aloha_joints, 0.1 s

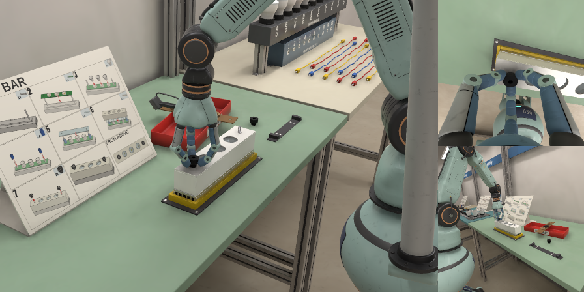R joints -21 14 116 -5 42 133, 381 149 102, 1 0 -100, -32 -95 0, 19, tips 0 -18 146, 15 8 146, -15 9 146. Torso joints 256. Base. Camera -145 1024 647, 42 -79 -45, -87 -49 5
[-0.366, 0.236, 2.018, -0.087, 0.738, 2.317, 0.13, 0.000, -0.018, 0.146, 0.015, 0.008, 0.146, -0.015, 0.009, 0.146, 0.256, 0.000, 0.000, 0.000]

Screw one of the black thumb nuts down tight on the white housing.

[-0.369, 0.234, 2.018, -0.091, 0.743, 2.790, 0.03, 0.000, -0.006, 0.140, 0.000, 0.000, 0.138, -0.003, -0.002, 0.138, 0.256, 0.000, 0.000, 0.000]
